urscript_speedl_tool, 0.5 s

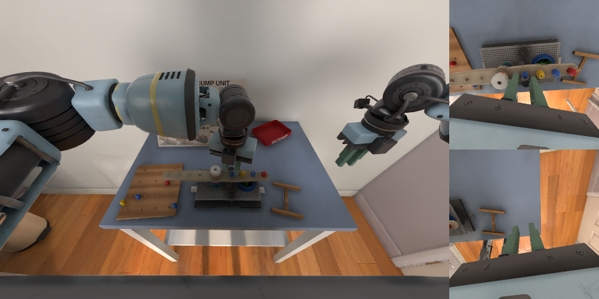R 343 327 270, 0 100 0, 99 0 11, 21. L 21 365 269, 0 100 1, 95 0 -31, 23. Base. Head 0 46. Camera 489, 0 72 69, 100 0 0

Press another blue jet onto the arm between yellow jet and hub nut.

speedl(in_tool([0.000, 0.000, 0.000, 0.00, 0.00, 0.00]), a=5) # right
rq_move(207) # right
speedl(in_tool([-0.001, -0.001, 0.030, 0.00, 0.00, 0.00]), a=5) # left
rq_move(201) # left
set_base([0.000, 0.000, 0.000])
set_head([0.00, 0.00])
